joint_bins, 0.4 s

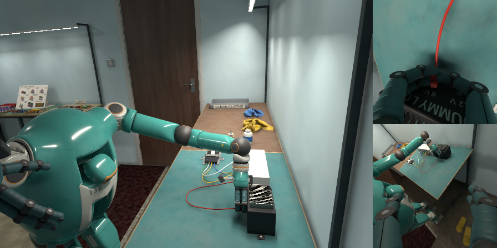R joints 11 81 51 113 132 -92 87, 330 -333 368, 30 73 -61, 73 -59 -35, 126, tips 0 -75 146, 12 74 147, -12 74 147. L joints 76 36 -39 58 -105 85 128, 630 140 34, 6 -34 -94, -17 92 -34, 0, tips 0 11 128, 12 -1 130, -12 -12 131. Torso joints 454. Base. Camera 765 -618 631, -38 87 -31, 93 37 -7

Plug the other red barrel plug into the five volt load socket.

128 127 129 128 128 127 128 255 128 128 128 128 128 128 128 128 128 125 130 128 136 128 129 132 0 128 128 128 128 128 128 128 128 128 128 128 128 128
